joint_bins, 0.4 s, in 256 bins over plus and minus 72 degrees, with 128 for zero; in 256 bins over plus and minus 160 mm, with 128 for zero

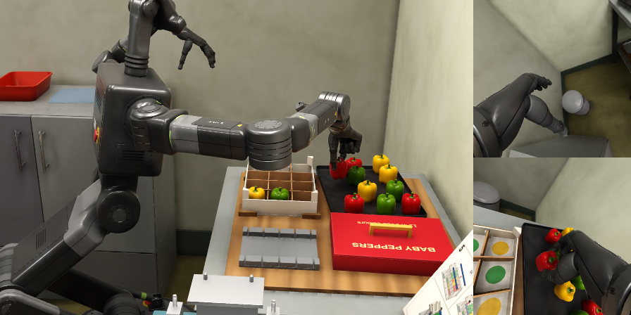R joints 106 53 -92 94 94 -56 1, 581 -206 899, 0 0 -100, 76 65 0, 26, tips 15 18 124, 15 75 125, 6 44 67, -9 40 60, -21 40 54. L joints -44 80 102 123 96 -99 24, 324 432 1050, 0 0 -100, -100 0 0, 96, tips 15 12 123, 21 -106 124, 4 -106 125, -13 -107 122, -28 -104 102. Torso joints 183. Base. Camera -146 -1572 1517, 28 89 -37, 96 -29 1

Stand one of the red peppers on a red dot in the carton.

140 143 132 145 128 115 143 28 128 128 128 128 128 128 128 128 126 128 128 127 128 129 127 128 128 128 128 128 128 128 255 128 128 128 128 128 128 128 128 128 128 128 128 128 128 128 128 128 128 128
